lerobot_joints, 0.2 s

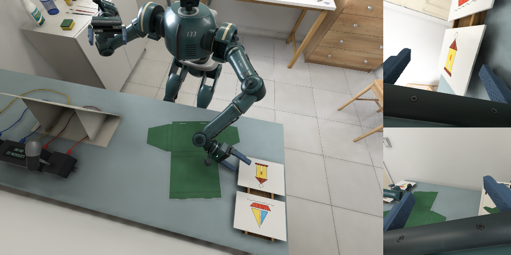R joints 50 47 -2 140 -112 71 21, 412 -161 376, 78 62 -7, 63 -77 12, 110. L joints 96 41 -126 79 -141 106 42, 539 498 74, 8 97 -24, 7 -25 -97, 110. Torso joints 244. Base. Camera 838 395 790, -46 -20 -87, -43 90 2
{"right_j1.pos": 50.4, "right_j2.pos": 46.8, "right_j3.pos": -2.3, "right_j4.pos": 140.0, "right_j5.pos": -112.3, "right_j6.pos": 71.5, "right_j7.pos": 20.6, "right_grip.pos": 100, "left_j1.pos": 95.6, "left_j2.pos": 41.4, "left_j3.pos": -125.6, "left_j4.pos": 78.7, "left_j5.pos": -141.0, "left_j6.pos": 105.9, "left_j7.pos": 42.5, "left_grip.pos": 100, "t1.pos": 244.3, "forward.pos": 0.0, "left.pos": 0.0, "turn_left.pos": 0.0}

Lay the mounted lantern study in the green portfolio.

{"right_j1.pos": 50.3, "right_j2.pos": 46.8, "right_j3.pos": -2.3, "right_j4.pos": 140.0, "right_j5.pos": -112.3, "right_j6.pos": 71.5, "right_j7.pos": 20.6, "right_grip.pos": 100, "left_j1.pos": 95.4, "left_j2.pos": 43.9, "left_j3.pos": -126.4, "left_j4.pos": 78.8, "left_j5.pos": -142.4, "left_j6.pos": 103.7, "left_j7.pos": 42.3, "left_grip.pos": 100, "t1.pos": 244.3, "forward.pos": 0.0, "left.pos": 0.0, "turn_left.pos": 0.0}
